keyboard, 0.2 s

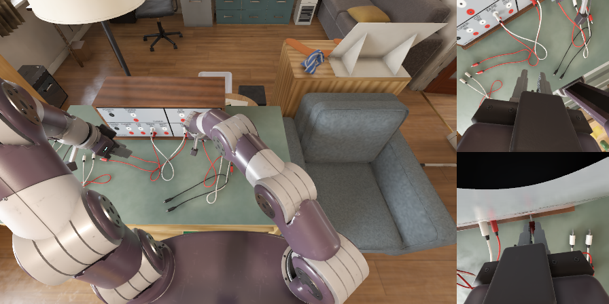R -113 732 567, 0 91 41, 100 0 0, 11. L -337 549 373, 24 92 29, 76 1 -65, 23. Base. Head 0 55. Camera 783, 0 83 56, 100 0 0

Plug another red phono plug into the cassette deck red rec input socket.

R> a1 w3 x10
